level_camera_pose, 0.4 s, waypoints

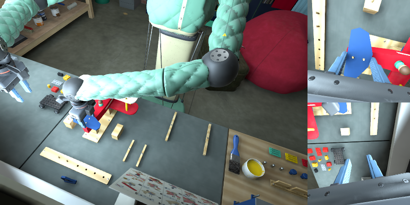R -455 543 434, 0 100 -1, -16 -1 -99, 39. L -246 702 430, 0 100 0, 35 0 94, 57. Base. Camera 854, 7 78 62, 100 -9 0
R386636359500600499484499401039 L439675358500600500535500594057 B500500500

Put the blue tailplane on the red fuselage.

L438677358500600500535500594047
